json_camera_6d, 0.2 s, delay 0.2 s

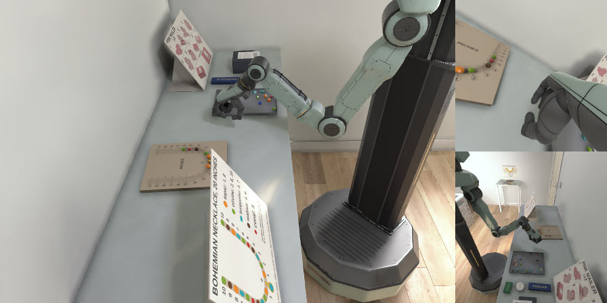R 7 -135 1382, 8 75 65, -92 -19 34, 12, tips 22 34 129, 23 78 131, 8 52 89, -13 49 80. Base. Camera 859, -8 -75 -65
{"arm": {"position": [0.007, -0.135, 1.382], "rotation": [-0.381, 0.626, -0.680, -0.921, -0.195, 0.337], "gripper": 0.012, "thumb": [0.022, 0.034, 0.129], "index": [0.023, 0.078, 0.131], "middle": [0.008, 0.052, 0.089], "ring": [-0.013, 0.049, 0.080]}, "base": [0.000, 0.000, 0.000]}

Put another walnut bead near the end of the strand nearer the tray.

{"arm": {"position": [0.039, -0.191, 1.450], "rotation": [-0.201, 0.650, -0.733, -0.976, -0.073, 0.203], "gripper": 0.012, "thumb": [0.022, 0.034, 0.129], "index": [0.023, 0.078, 0.130], "middle": [0.008, 0.052, 0.089], "ring": [-0.013, 0.048, 0.079]}, "base": [0.000, 0.000, 0.000]}
